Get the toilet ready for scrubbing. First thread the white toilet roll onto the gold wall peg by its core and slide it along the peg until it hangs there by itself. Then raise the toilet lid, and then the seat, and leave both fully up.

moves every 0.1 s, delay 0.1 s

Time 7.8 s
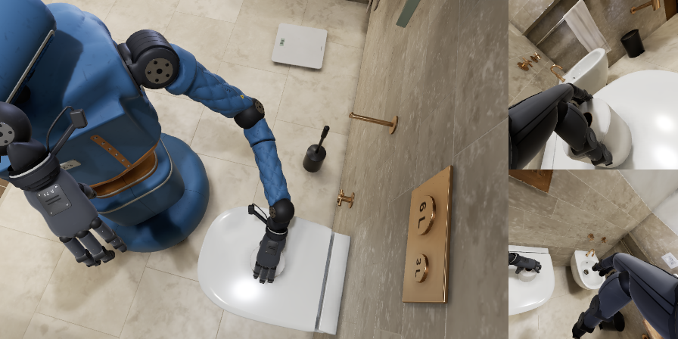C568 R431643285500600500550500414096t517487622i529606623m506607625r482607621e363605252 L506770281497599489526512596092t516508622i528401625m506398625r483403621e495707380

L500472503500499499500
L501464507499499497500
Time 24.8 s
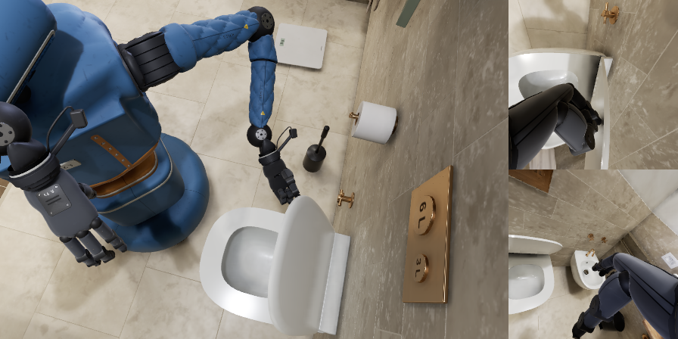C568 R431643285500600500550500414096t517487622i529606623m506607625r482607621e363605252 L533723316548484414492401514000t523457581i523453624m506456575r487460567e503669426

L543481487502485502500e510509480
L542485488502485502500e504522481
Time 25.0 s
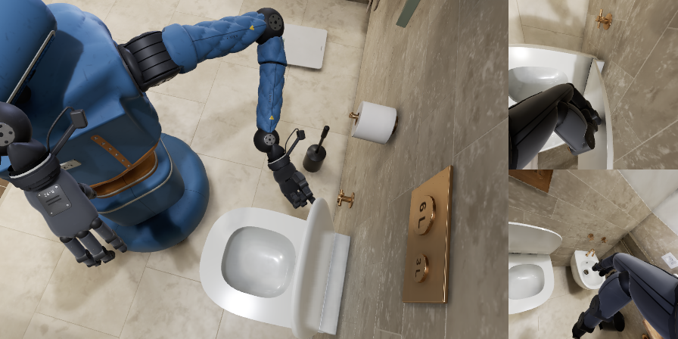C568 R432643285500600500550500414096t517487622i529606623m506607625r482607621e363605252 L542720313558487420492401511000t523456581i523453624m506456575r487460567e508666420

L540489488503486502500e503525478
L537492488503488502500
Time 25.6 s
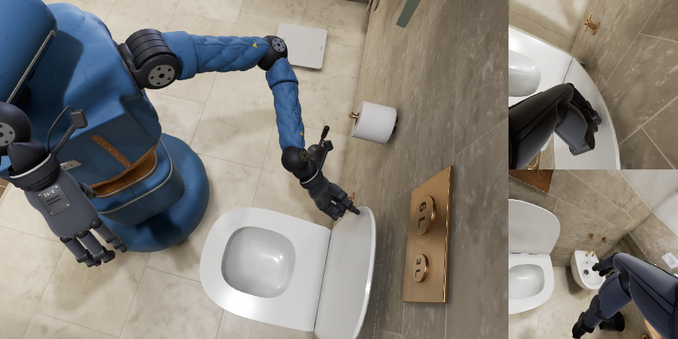C568 R432643285500600500550500414096t517487622i529606623m506607625r482607621e363605252 L568715306575492435495400506000t523457581i523453624m506456575r487460567e510677408

L509499498i500499500
L505499499
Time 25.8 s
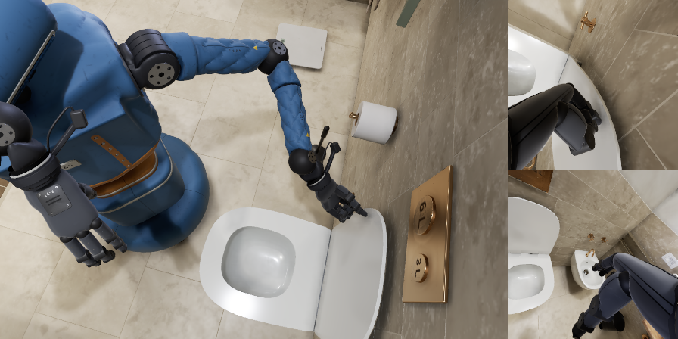C568 R431643285500600500550500414096t517487622i529606623m506607625r482607621e363605252 L572715305575492435494400506000t523457581i523453624m506456575r487460567e511678406

hold
L502497500500499500500
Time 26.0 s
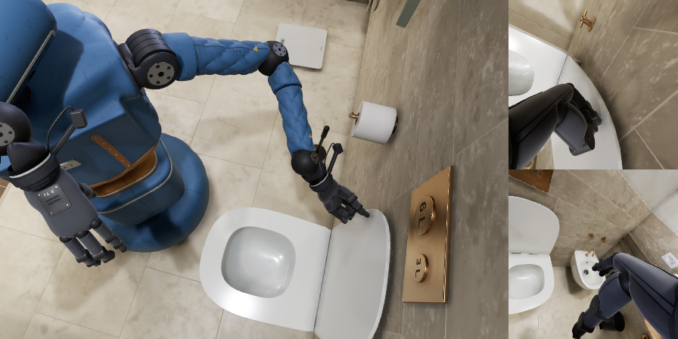C568 R431643285500600500550500414096t517487622i529606623m506607625r482607621e363605252 L572716304575492435495400506000t523457581i523455623m506456575r487460567e511678405

hold
hold
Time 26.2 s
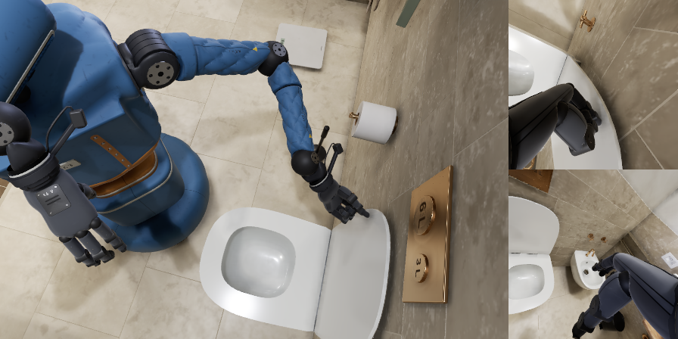C568 R431643285500600500550500414096t517487622i529606623m506607625r482607621e363605252 L573716304576493435495400505000t523457581i523455623m506456575r487460567e511679405

L492505506500504499500i500497501
L482513512501508499500
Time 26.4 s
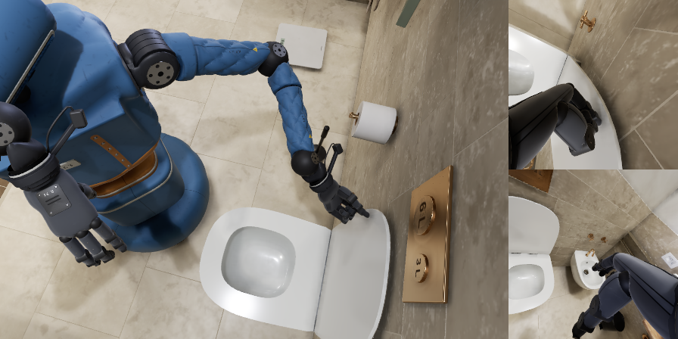C568 R431643285500600500550500414096t517487622i529606623m506607625r482607621e363605252 L573716304576493435495400505000t523457581i523455623m506456575r487460567e511679405

L472520516501511500500i500498501
L466524518501513500500i500499500
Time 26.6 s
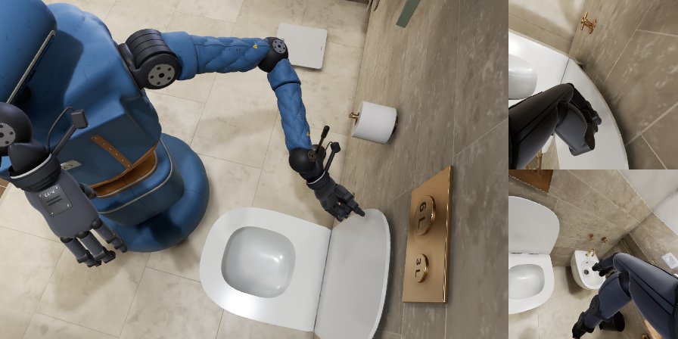C568 R432643285500600500550500414096t517487622i529606623m506607625r482607621e363605252 L569719307572493431495400505000t523457581i523453624m506456575r487460567e510676409

L463528520501515500500i500501500
L462530522501516500500i500501500e487501522
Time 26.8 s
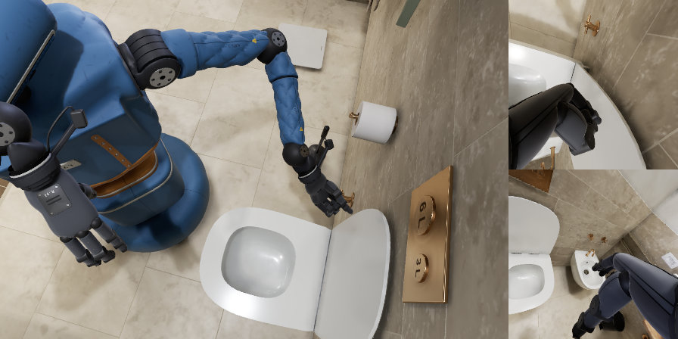C568 R431643285500600500550500414096t517487622i529606623m506607625r482607621e363605252 L562725310565493424495400505000t523456581i524452624m506456575r487460567e509674413

L461530522501516500500
L461530522501516500500
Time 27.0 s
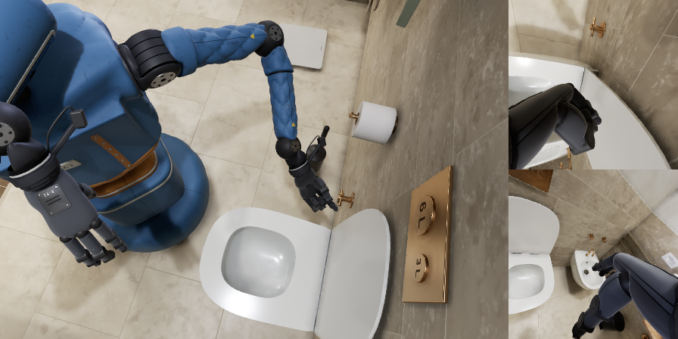C568 R431643285500600500550500414096t517487622i529606623m506607625r482607621e363605252 L553732315555494417496400504000t523456581i523453624m506456575r487460567e506673419

L461530521501516500500
L462530521501516500500
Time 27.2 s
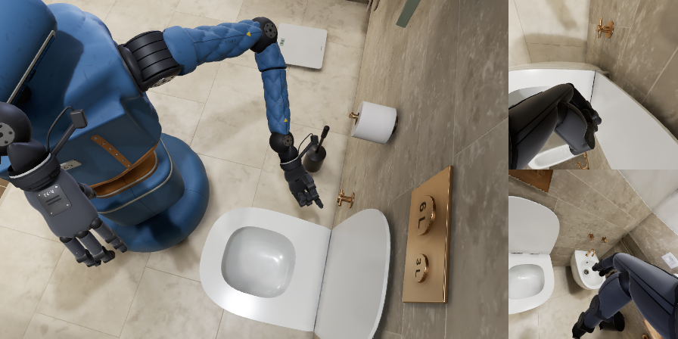C568 R431643285500600500550500414096t517487622i529606624m506607625r482607621e363605252 L544739319544495411497400504000t523456581i524453624m506456575r487460567e502675423

L462530521501516500500
L462530521501516500500
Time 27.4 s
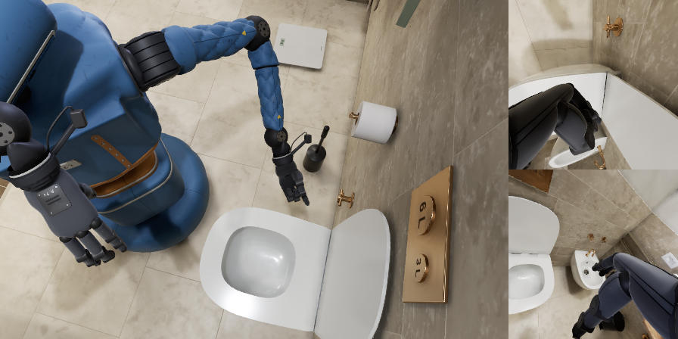C568 R431643285500600500550500414096t517487622i529606623m506607625r482607621e363605252 L536746323533496406497400504000t523456581i523453624m506456575r487460567e497678428

L462530521501515500500
L462530520501515500500
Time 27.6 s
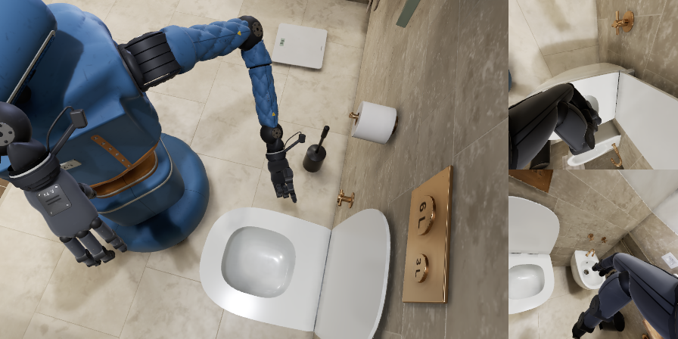C568 R431643285500600500550500414096t517487622i529606623m506607625r482607621e363605252 L527753328521497402498400503000t523456581i523453624m506456575r487460567e492681431

L462530520501516500500
L462530520502516500500
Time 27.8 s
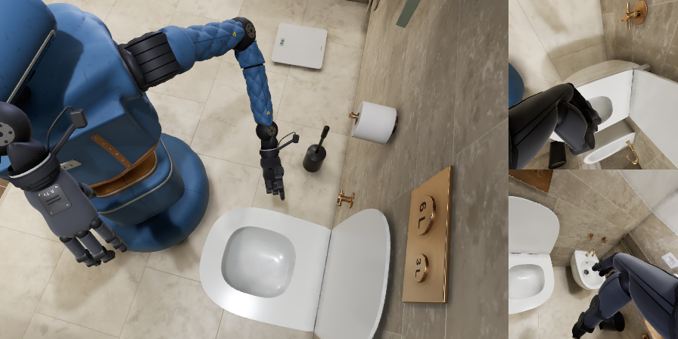C568 R431643285500600500550500414096t517487622i529606623m506607625r482607621e363605252 L518760332510497401498400503000t523456581i523453624m506456575r487460567e487685433

L462531519502516500500e492512497
L464532516501515501500
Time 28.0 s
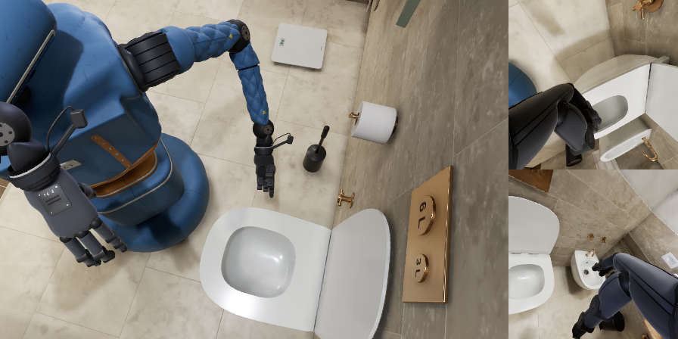C568 R431643285500600500550500414096t517487622i529606623m506607625r482607621e363605252 L509767337498498400499400502000t523456581i523453624m506456575r487460567e484688434

L468536510501514501500
L473539503501512500500
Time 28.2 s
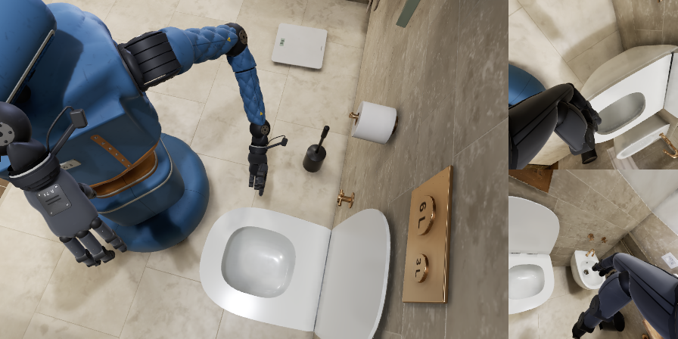C568 R431643285500600500550500414096t517487622i529606623m506607625r482607621e363605252 L501774340486499401500400501000t523456581i523453624m506456575r487460567e481691433

L482537495501508499500
L490532490501504500500
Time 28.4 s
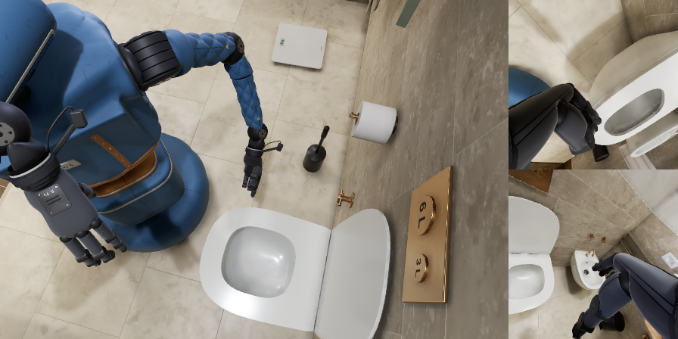C568 R431643285500600500550500414096t517487622i529606623m506607625r482607621e363605252 L495784341477499403500400501000t523456581i523453624m506456575r487460567e479697429

L495524489
L498516491
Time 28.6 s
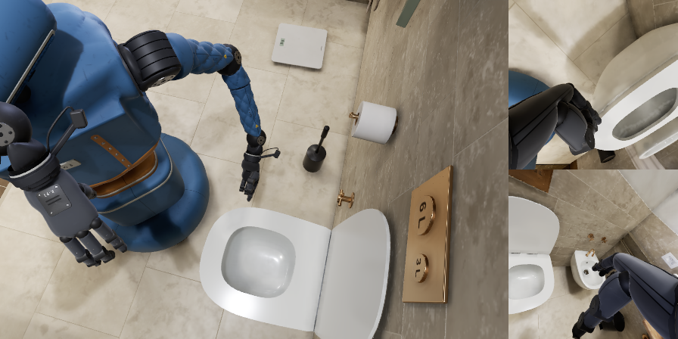C568 R431643285500600500550500414096t517487622i529606623m506607625r482607621e363605252 L492791339474499403500400501000t523456581i523453624m506456575r487460567e477704423

L499507495
hold
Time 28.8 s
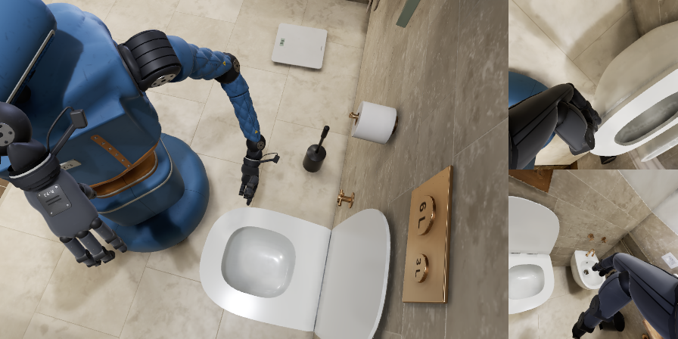C568 R431643285500600500550500414096t517487622i529606623m506607625r482607621e363605252 L492795337474499404500400501000t523456581i523453624m506456575r487460567e476707419

hold
hold
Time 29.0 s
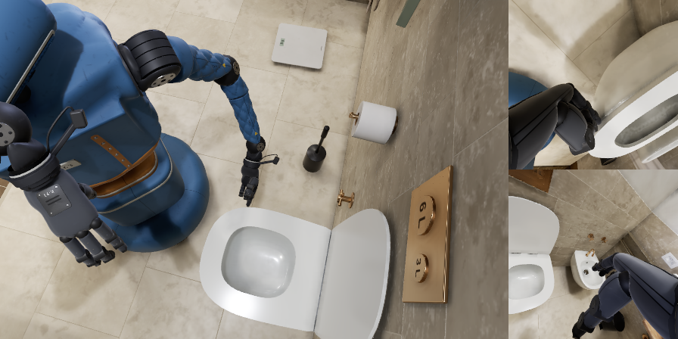C568 R431643285500600500550500414096t517487622i529606623m506607625r482607621e363605252 L492796337474500404500400500000t523456581i523453624m506456575r487460567e476707419

L499498497
L498498494500501500500
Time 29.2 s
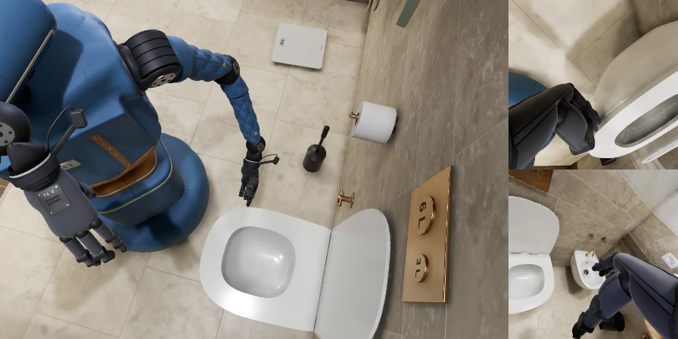C568 R431643285500600500550500414096t517487622i529606623m506607625r482607621e363605252 L492796337474500404500400500000t523456581i523453624m506456575r487460567e476707419

L498500495
L499502498
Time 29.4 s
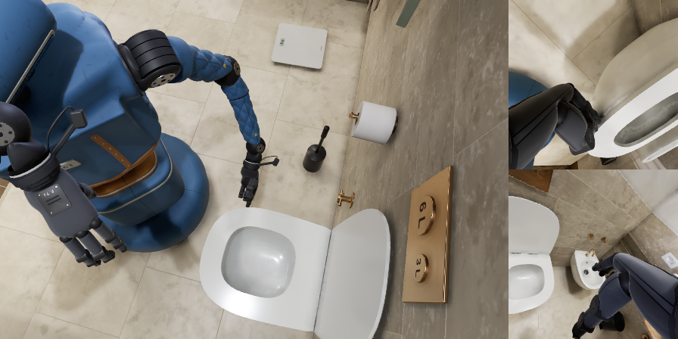C568 R431643285500600500550500414096t517487622i529606623m506607625r482607621e363605252 L491796335473500404500400500000t523456581i523453624m506456575r487460567e476708418

L499504499
L499504499
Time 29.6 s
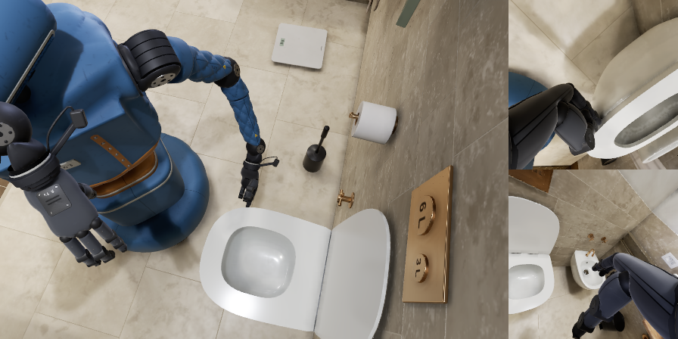C568 R431643285500600500550500414096t517487622i529606623m506607625r482607621e363605252 L491797335473500404500400500000t523457581i523455623m506456575r487460567e476708418

L499501499
L499497499
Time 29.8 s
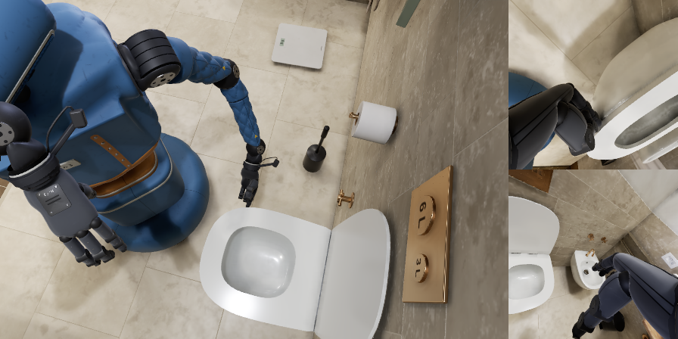C568 R431643285500600500550500414096t517487622i529606623m506607625r482607621e363605252 L491797335473500404500400500000t523457581i523457622m506456575r487460567e476709417

L499492498498500500500i500495502
L499487498495500501500i500495502
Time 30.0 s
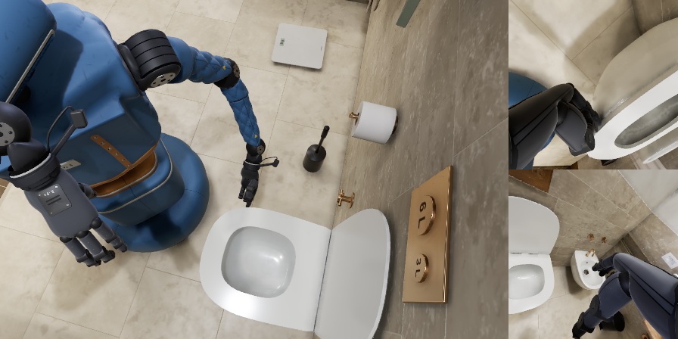C568 R432643285500600500550500414096t517487622i529606623m506607625r482607621e363605252 L491797335473500404500400500000t523457581i523455623m506456575r487460567e476709417

L499481498492500502500i500497501
L500476496490500502500
